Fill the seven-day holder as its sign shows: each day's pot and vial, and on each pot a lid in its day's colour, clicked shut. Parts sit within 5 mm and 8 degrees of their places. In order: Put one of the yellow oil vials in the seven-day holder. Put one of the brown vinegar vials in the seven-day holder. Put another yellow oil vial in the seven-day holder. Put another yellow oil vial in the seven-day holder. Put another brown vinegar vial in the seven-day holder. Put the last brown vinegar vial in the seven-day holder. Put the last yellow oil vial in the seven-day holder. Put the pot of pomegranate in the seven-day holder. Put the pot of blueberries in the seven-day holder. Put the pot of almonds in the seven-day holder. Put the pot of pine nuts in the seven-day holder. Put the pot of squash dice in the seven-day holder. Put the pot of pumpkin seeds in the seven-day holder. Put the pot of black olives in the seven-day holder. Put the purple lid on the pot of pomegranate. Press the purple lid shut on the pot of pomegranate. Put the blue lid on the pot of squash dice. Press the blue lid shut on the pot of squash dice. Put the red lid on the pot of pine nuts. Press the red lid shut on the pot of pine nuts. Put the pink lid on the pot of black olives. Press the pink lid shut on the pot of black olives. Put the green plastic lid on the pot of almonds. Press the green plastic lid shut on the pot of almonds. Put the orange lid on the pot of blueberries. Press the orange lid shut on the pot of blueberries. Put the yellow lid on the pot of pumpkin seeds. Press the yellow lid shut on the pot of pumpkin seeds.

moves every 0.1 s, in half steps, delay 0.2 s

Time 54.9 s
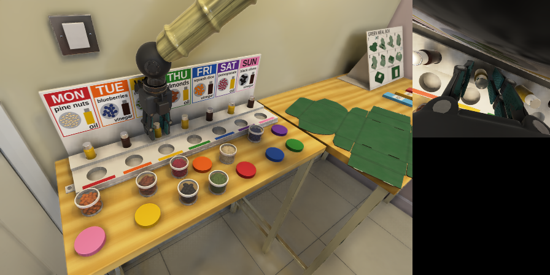C538 R464601389492599511578500563042e567474376

R505446491e519468493
R518450468499502499500e523458489
R534462444497504497526e523454486
R546482425494506495500
R551498417491508495500
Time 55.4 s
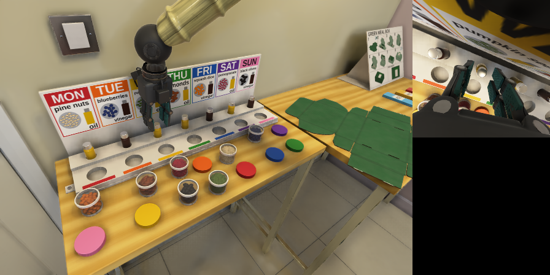C538 R467590384492599510579500562042e573465374

R552510415490510493500e511472485
R551518417491510492500e507482490
R546526425491508492500e499490489
R536530441491504495500e494498492
R522528466494502497500e493504499
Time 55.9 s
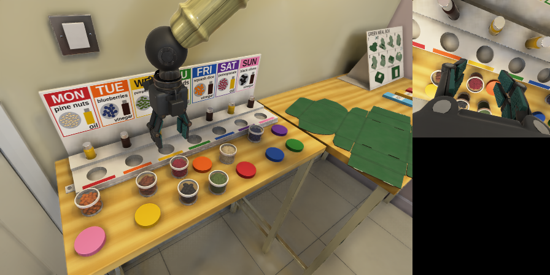C538 R481591362497600504583500555068e575457369

R511522485e493508502
R504514496499502499500e495508503
hold
R499500499
hold
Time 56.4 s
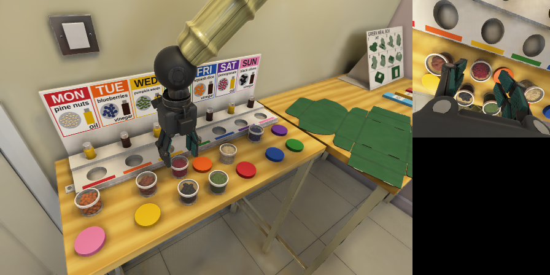C538 R485597356499600501584500554068e573458369

hold
hold
R500508500
R500520500
R500530500
R499532499
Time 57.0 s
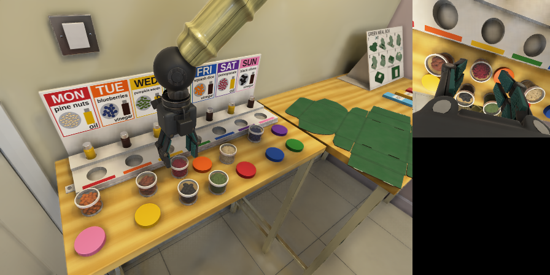C538 R485597356500600500585500553068e573459369

R499524499
R500516500500500500480
R501510501
hold
hold
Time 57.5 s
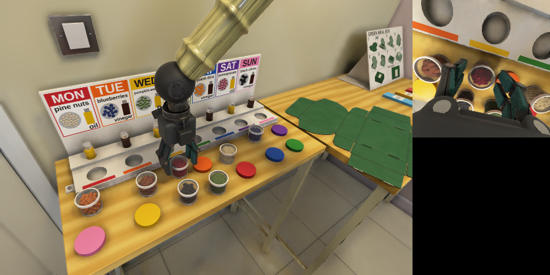C538 R485605356500600500584500554067e569462369

R499500499500500500496
hold
R500500500
hold
hold
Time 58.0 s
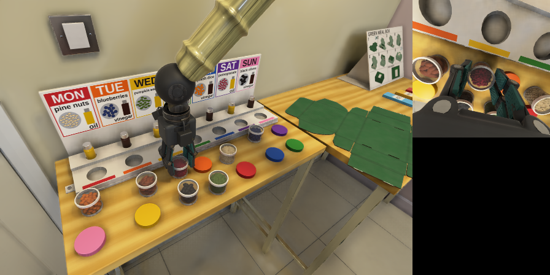C538 R485605356500600500584500554050e569463369

hold
R500490500e506498503
R503478503e516490503
R514462515e530478508
R527450530e546472517
R544452547e561472528
R559464563e571478534
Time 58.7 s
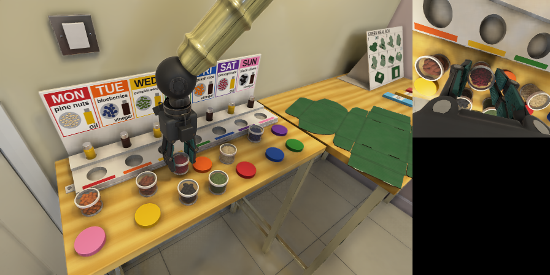C538 R486601357500600500584500553050e573460370

R565474574e573484539
R565484574e572490540
R565490574e569494537
R566496573e568498535
R566498576e567500533
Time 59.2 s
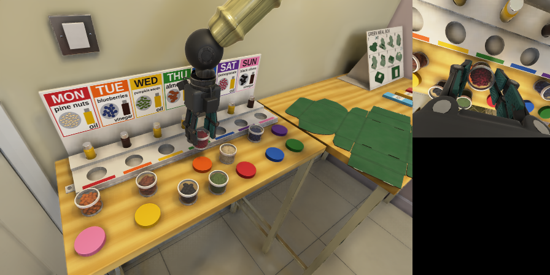C538 R501591375499600500585501553050e592454379

R566498576e568502532
R569498576e570506530
R568500574e568508529
R565502574e567510528
R563506573e562512526
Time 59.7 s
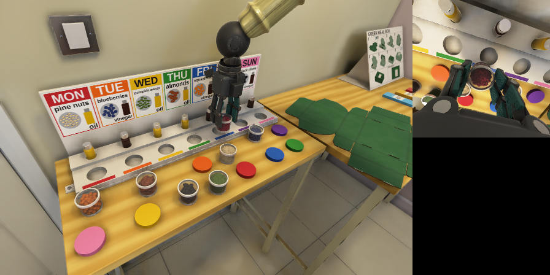C538 R522591398500600500584500554050e615456391

R554514562e549514523
R545522549e534516519
R527524530e516514512
R512520514e502510507
R502510504e497504503
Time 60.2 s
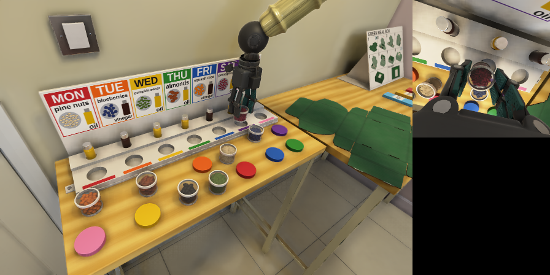C538 R537595415500600500585500553050e627460397

Re497500500
hold
hold
R500508497
R500518497
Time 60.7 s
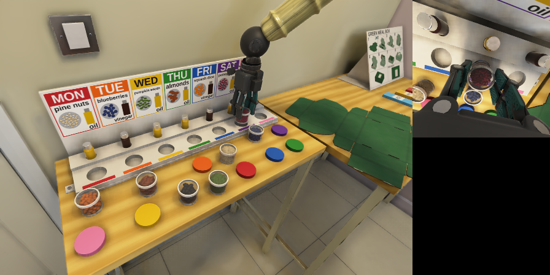C538 R538597416500600500585500553050e627461398

R501524499
R500524500
R500518500
R500512500500500500518
hold
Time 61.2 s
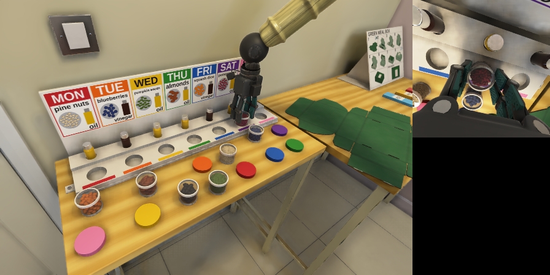C538 R538602416500600500585500553050e625463398

hold
hold
hold
hold
R500492497e509500502
R501482496
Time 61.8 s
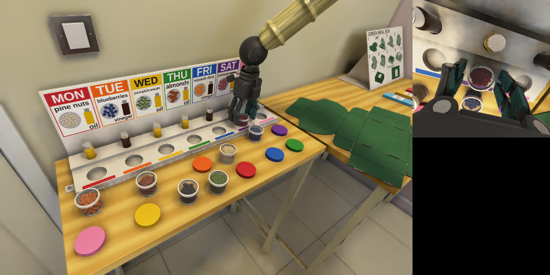C538 R538603416500600500585500553068e624463399

R507470490
R514462475
R527466455
R538476440e529462477
R536490441e523470480
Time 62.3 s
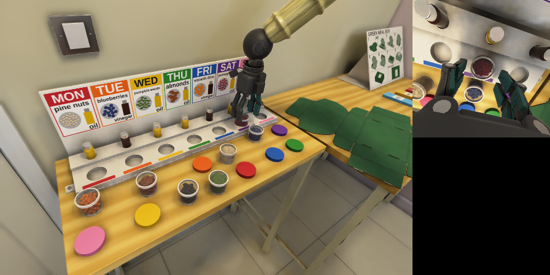C538 R541596411500600500585500553068e629457396

R531502450500500500500e512478484
R520512469e500490492
R508514485e493500499
R500510494e495504503
Re499502501
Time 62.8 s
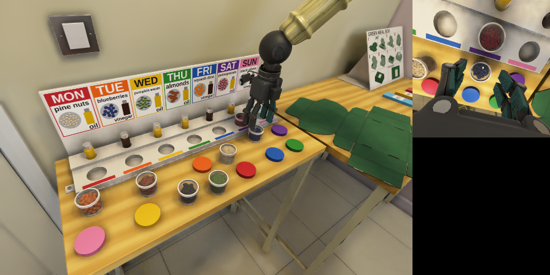C538 R548596400499600501585500553068e632452392

R501498499
R501498499
hold
R500510500
R500520500
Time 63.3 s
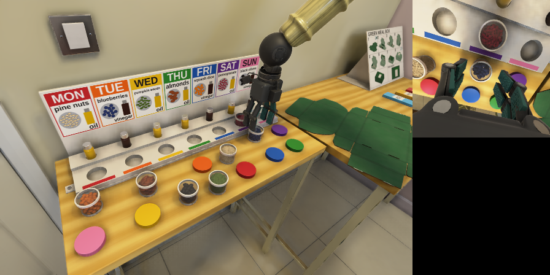C538 R548597400500600500585500553068e631452392

R500528500e485512508
R499532499e481516510
R499524499e486512506
R501514499500500500480e492506503
R501508499e496502502
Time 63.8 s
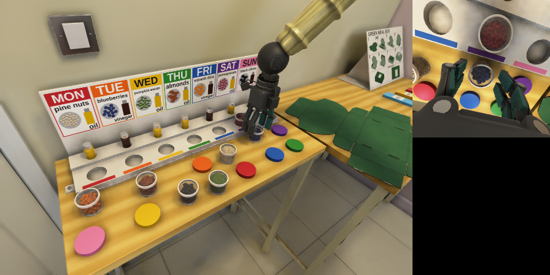C538 R548604400500600500584500554068e627456394

Re497502500
R500502500
hold
hold
R499500499501500501496
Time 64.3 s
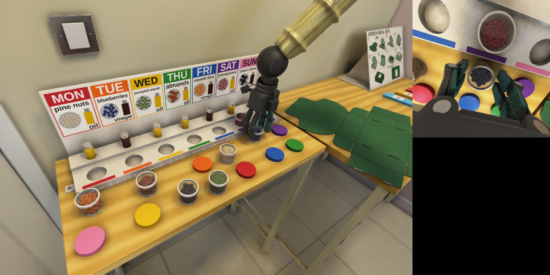C538 R548605400500600500584500554052e626456394

hold
hold
hold
R500488500
R499474499
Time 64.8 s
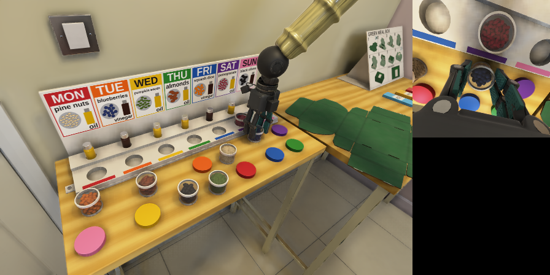C538 R548605400499600501584500554050e626456394

R490456493e518486492
R475446489e511484488
R448458480e477488487
R422478470e441498488
R405492466e421506486
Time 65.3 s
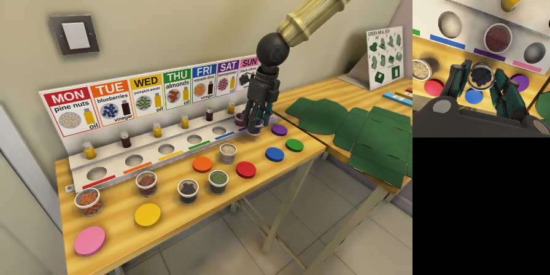C538 R544595398499600501584500554050e629452392

R403498461e416512483
R404498460500500500500e418514483
R403496461e420516482
R402498463e421516480
R402500463e422520479
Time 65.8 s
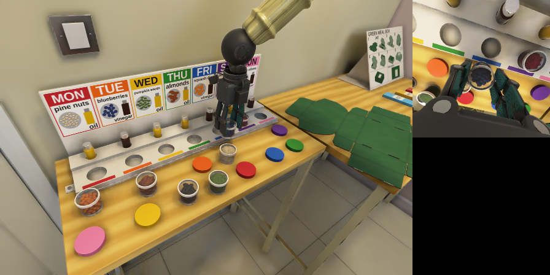C538 R516593387500600501585499553050e605455386

R402498463e425522476
R403498461e426524474
R403498461e428524473
R403498461e429526471
R403498461e430530470
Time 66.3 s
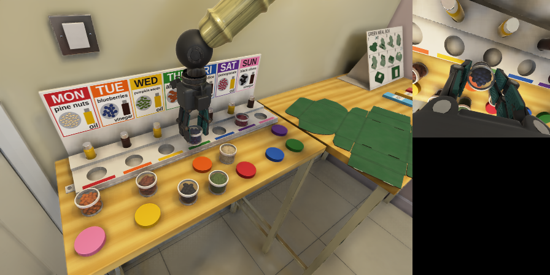C538 R489593377500600501584499553050e583461379

R404498463e430532467
R403500464e432534465
R404500463e432538465
R415504466
R429510471
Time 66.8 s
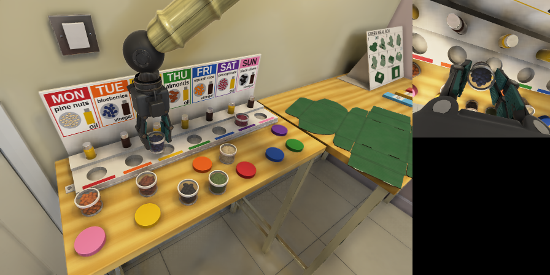C538 R465593367500600501584499553050e567468372

R455516481
R478516491
R493510499
hold
R500500500
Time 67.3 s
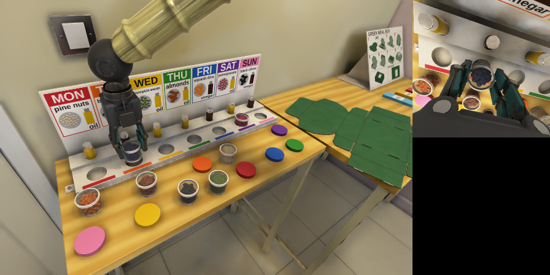C538 R451596361500600501584500553050e555477365

hold
hold
R501508499
R501518499
R501526499
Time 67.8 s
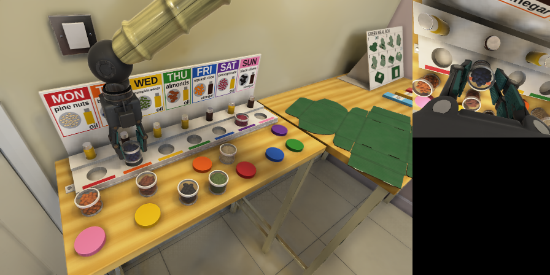C538 R451597361500600501584500554050e554477365

R500526500e496520510
R500520500e498518509
R500512500499500501518e497508503
hold
R501500499500500500500
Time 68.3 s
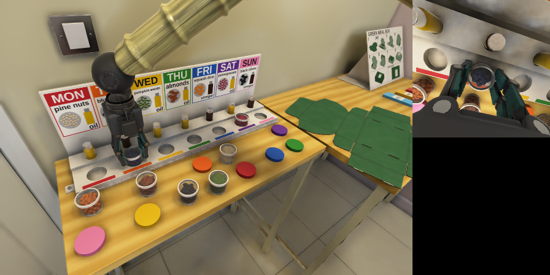C538 R451603361500600501584500554050e553481366

hold
R500500500
hold
hold
hold
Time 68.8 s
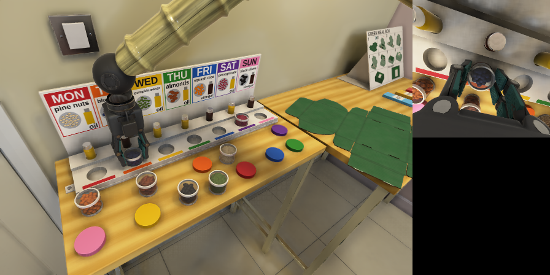C538 R451603361499600500584500554056e553481366

hold
R500500500
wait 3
R500488500
R501478496
R512468481
R526464462
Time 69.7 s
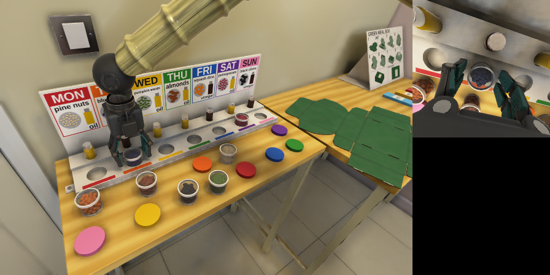C538 R451603361499600500584500554068e553481366

R539468441e520448483
R548480425e519450479
R547494427e511456475
R541502440e504468477
R528510460500500497500e499486486
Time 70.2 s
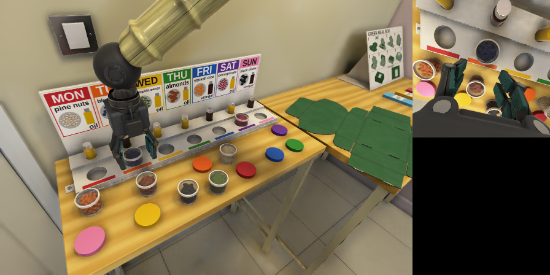C538 R459595349499600501584501554068e558469361

R513516479
R504510493
R501504499
hold
hold
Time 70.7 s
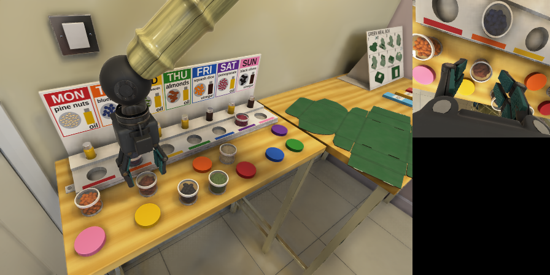C538 R465597340500600501584500554068e558464358

R500510500
R500520500
R500528500
R500530500
R499524499
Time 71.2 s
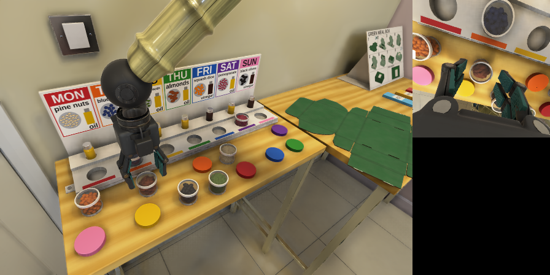C538 R466599340500600501584500554068e557466358

R499514499500500500480
R500508500
R500504500
R500502500
R500502500500500500496
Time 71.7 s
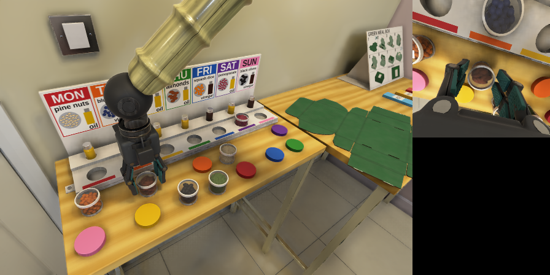C538 R465605340500600501584499554050e555469357

hold
hold
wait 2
R503490503e509496508
R506478508
R519464530
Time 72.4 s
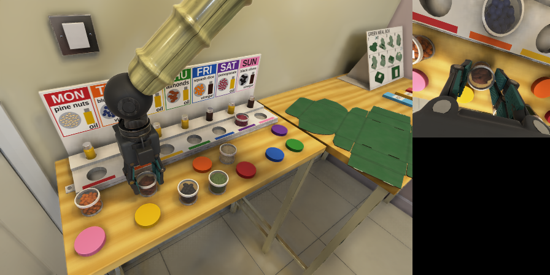C538 R465605340500600501584499554050e555469357

R533460553
R544466574e559478548
R552478589500500500500e564488557
R556488596e565490556
R558490595e562492550
